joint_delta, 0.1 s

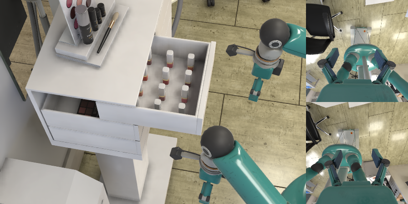R joints -24 8 65 -20 111 16, 387 -217 154, 4 0 -100, 1 -100 0, 81. L joints -33 24 54 -18 113 28, 426 104 139, 0 0 -100, 0 -100 0, 96. Torso joints 582. Camera 357 593 1332, 21 -48 -85, -94 -35 -4

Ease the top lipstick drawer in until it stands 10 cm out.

R518452602491379484460
